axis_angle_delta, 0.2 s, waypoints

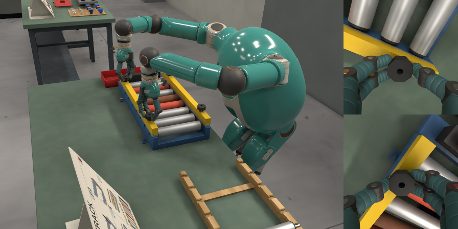R 561 -211 117, 0 0 -100, -80 -60 0, 24, tips 0 -21 144, 12 21 146, -12 19 145. L 563 148 118, 0 0 -100, -37 93 0, 24, tips 0 21 145, 12 -20 146, -12 -20 146. Base. Camera 926 1214 796, -34 -79 -51, -93 37 3

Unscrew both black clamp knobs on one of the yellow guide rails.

right position: 0.0 -0.1 0.1; rotation: 0.12 -0.09 -0.99 0.3; gripper: 1.0; thumb: 0.0 2.0 -0.8; index: 0.0 -1.6 -0.6; middle: 0.0 -1.3 -0.5
left position: 0.0 0.0 0.1; rotation: 0.18 0.13 -0.98 0.3; gripper: 0.9; thumb: 0.0 -2.1 -0.9; index: 0.0 1.6 -0.6; middle: 0.0 1.6 -0.6
base: 0.0 0.0 0.0
